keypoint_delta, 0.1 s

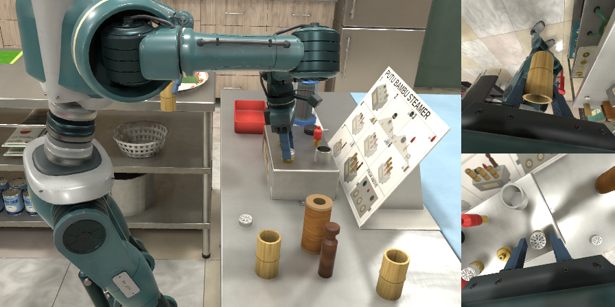R 161 555 1078, 20 98 -5, -23 0 -97, 46. L -178 511 1373, -21 83 -52, 92 0 -39, 47. Base. Camera 676, 1 47 88, 100 -3 0

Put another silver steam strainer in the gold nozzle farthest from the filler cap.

R494486498 L500500500487500506513500495 B500500500
